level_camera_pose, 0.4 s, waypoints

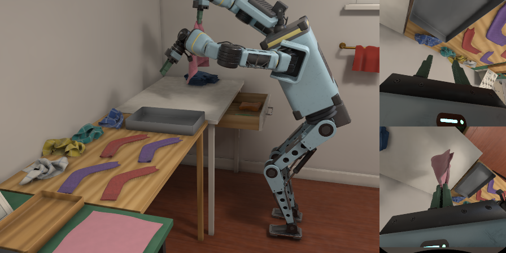R 50 216 2286, -12 99 -7, 47 0 -88, 3. L -145 422 1886, -60 79 -12, 18 -2 -98, 48. Base. Camera 1489, -1 36 93, 100 2 0
R513554822488599493547500412003 L464605722440579488518498402048 B500500500

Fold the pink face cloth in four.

R513554821488599493547500412002 L464606721 B499492500
